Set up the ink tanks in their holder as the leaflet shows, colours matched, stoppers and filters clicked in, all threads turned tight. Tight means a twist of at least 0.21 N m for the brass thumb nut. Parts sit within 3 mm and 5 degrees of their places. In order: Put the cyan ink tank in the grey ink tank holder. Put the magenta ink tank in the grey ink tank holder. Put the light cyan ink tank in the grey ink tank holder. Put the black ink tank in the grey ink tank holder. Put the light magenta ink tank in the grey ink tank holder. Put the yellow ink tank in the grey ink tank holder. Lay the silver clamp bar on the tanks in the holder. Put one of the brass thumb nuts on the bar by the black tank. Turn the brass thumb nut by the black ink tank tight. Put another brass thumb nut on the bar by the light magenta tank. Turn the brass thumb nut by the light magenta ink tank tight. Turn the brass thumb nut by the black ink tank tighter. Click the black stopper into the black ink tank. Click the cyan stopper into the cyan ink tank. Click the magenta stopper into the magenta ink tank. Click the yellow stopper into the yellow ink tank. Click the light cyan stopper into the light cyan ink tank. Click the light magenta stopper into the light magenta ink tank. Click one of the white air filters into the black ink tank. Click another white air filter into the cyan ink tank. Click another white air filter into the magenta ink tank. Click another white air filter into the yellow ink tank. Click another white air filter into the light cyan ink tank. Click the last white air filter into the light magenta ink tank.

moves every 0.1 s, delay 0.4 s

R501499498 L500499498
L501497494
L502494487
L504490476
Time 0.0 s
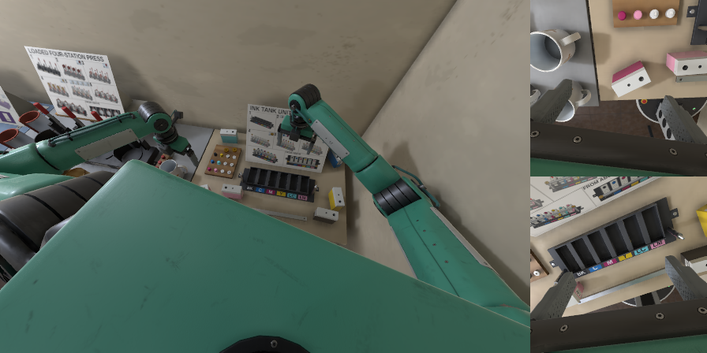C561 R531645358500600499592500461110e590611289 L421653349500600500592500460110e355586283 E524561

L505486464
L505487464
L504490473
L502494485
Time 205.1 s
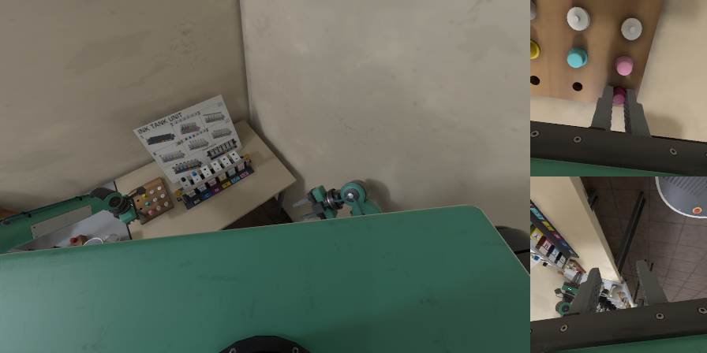C561 R534667299433574496550541424044e608645219 L361706304501600500557499418014e346586240 E494561

L518449513
L531455524500500500500
L542467533e504504523
L549480539
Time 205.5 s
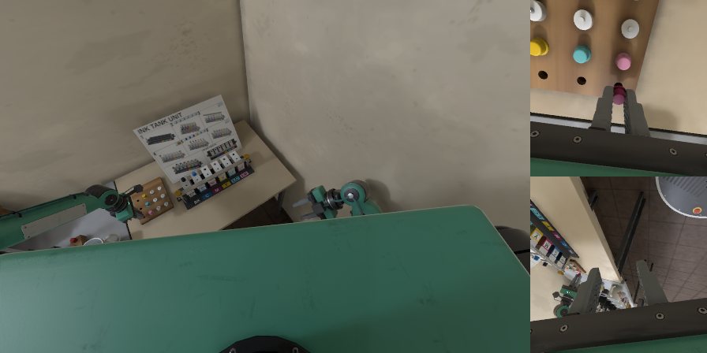C561 R534667299433574496550541424044e608645219 L362696305501600500557499418014e344581237 E494561

L551487541
L552490539
L552490540501500501500
L552490539
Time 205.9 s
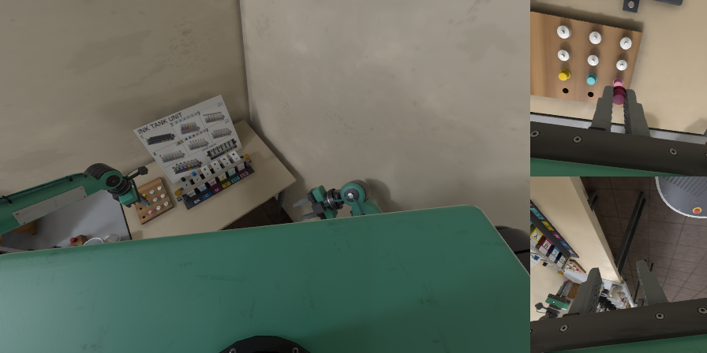C561 R534667300433574496550541424044e608645219 L378681319501600500557499418014e345582245 E494561

L551489539
L551490540e530513547
L551492539501500500500e533510547
L546500534
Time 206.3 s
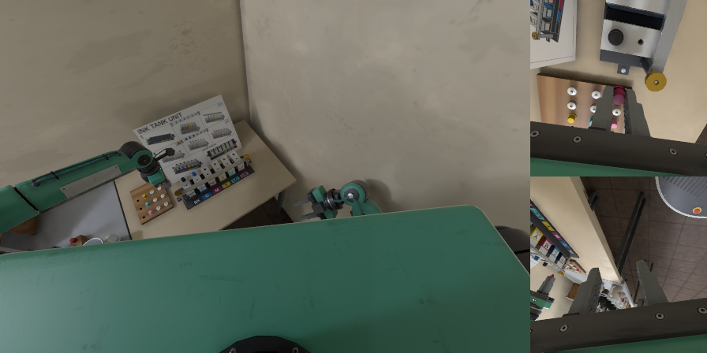C561 R534667299433574496550541424044e608645219 L398678335501600500557499418014e351589259 E494561

L536509527
L522517516
L509519506
L502513500
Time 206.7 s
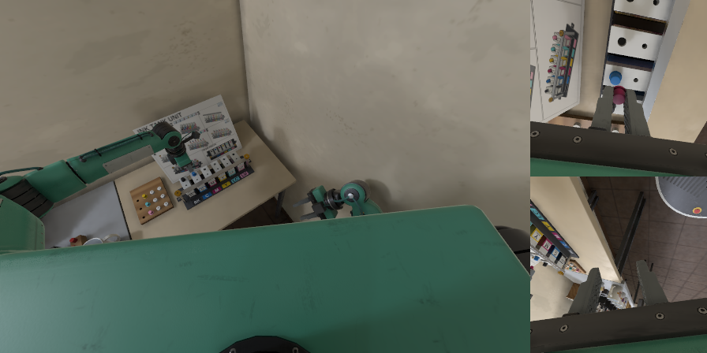C561 R534667299433574496550541424044e608645218 L422676354501600500557500418014e367597283 E494561

hold
hold
hold
hold
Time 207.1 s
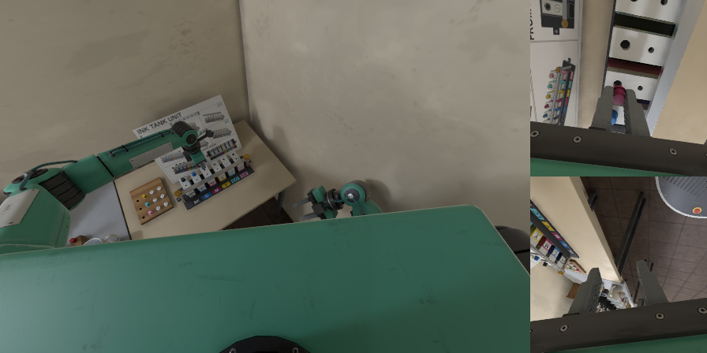C561 R534667299433574496550541424044e608645218 L428683359501600500557500418014e374602288 E494561

hold
L499500499
hold
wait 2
L500500499
